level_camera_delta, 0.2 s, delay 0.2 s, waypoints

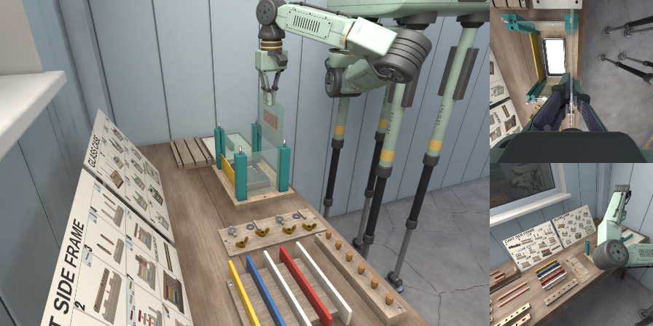R 77 243 917, 0 100 0, 94 0 35, 4. Base. Camera 1252, 0 45 89, 100 1 0

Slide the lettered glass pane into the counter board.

R501578500500501500496 B500500500
